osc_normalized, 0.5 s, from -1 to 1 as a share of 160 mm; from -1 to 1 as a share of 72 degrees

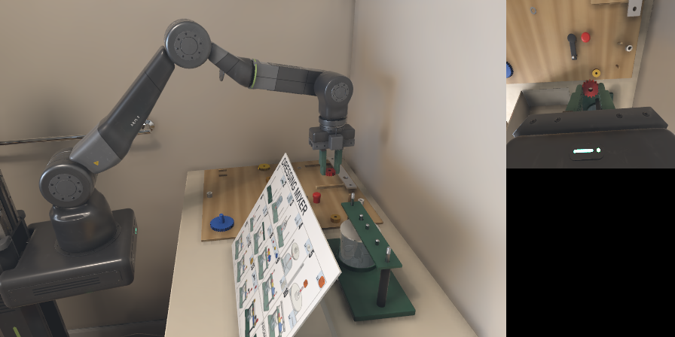R 725 -53 169, 0 0 -100, 99 -10 0, 28. Base. Camera 332 -893 632, 19 88 -44, 97 -23 -5

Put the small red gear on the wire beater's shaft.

[-0.022, -0.737, 0.201, 0.000, 0.001, 0.022, 0.58, 0.000, 0.000, 0.000]
